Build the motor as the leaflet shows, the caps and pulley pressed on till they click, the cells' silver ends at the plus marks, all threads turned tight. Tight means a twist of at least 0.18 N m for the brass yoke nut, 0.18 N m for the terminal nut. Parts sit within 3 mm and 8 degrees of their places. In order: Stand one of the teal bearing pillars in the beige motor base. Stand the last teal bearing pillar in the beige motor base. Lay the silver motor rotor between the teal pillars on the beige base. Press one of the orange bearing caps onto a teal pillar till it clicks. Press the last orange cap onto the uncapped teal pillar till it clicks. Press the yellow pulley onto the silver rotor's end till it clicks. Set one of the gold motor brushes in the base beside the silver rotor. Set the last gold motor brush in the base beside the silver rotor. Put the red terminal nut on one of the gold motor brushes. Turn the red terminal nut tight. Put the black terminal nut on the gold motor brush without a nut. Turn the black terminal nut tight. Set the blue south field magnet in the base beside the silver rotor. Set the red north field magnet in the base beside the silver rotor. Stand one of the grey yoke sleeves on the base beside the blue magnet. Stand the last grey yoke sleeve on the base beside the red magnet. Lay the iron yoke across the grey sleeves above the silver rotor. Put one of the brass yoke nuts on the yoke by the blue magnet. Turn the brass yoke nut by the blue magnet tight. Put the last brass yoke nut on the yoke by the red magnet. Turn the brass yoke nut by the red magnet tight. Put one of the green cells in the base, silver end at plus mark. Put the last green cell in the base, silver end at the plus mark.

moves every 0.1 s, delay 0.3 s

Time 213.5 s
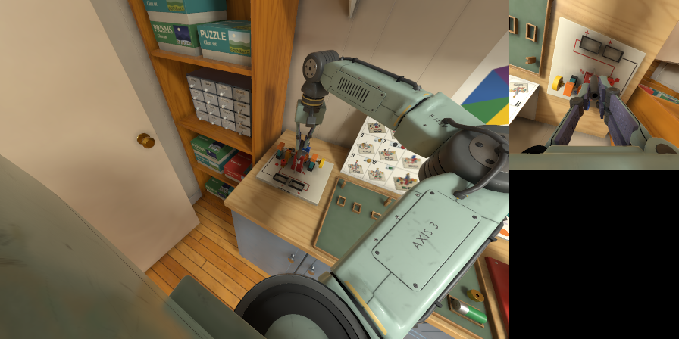C546 R541595373500600500402500521013e575544289

R500524500e504508500
R500532500e504511501
R500542500e506517502
R501502502500500500500
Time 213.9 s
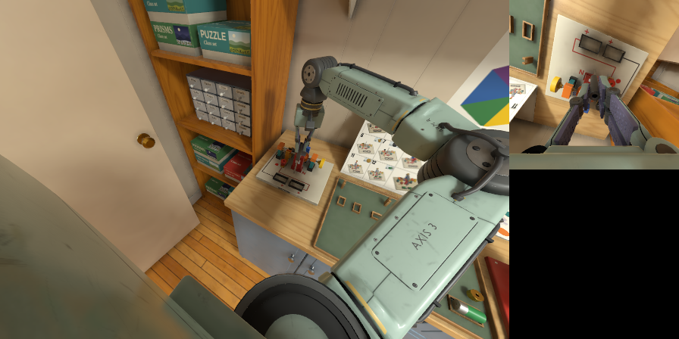C546 R541600373501600501402500521014e576546290

R501501501
hold
hold
hold
